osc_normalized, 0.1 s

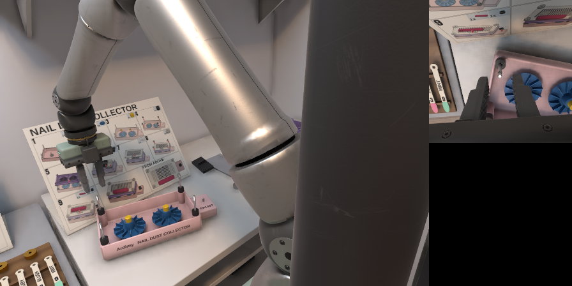R 567 109 134, 0 0 -100, 0 -100 0, 28. Base. Camera -109 265 492, 71 -59 -39, -65 -76 -5

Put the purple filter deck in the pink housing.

[0.002, 0.000, 0.002, 0.000, 0.000, 0.000, 0.50, 0.000, 0.000, 0.000]
